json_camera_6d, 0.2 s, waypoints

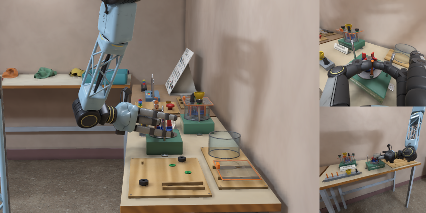R -15 49 1645, 82 11 56, 54 18 -83, 1, tips 0 -14 158, 30 108 170, 0 10 160, -30 97 175. Camera 484, 0 -98 -20
{"arm": {"position": [-0.015, 0.049, 1.645], "rotation": [0.190, -0.978, -0.086, 0.536, 0.177, -0.826], "gripper": 0.001, "thumb": [0.000, -0.014, 0.158], "index": [0.030, 0.108, 0.170], "middle": [0.000, 0.010, 0.160], "ring": [-0.030, 0.097, 0.175]}}

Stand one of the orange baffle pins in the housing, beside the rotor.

{"arm": {"position": [-0.015, 0.052, 1.646], "rotation": [0.190, -0.978, -0.086, 0.535, 0.177, -0.826], "gripper": 0.000, "thumb": [0.000, 0.002, 0.148], "index": [0.030, 0.110, 0.169], "middle": [0.000, -0.014, 0.144], "ring": [-0.030, 0.097, 0.175]}}
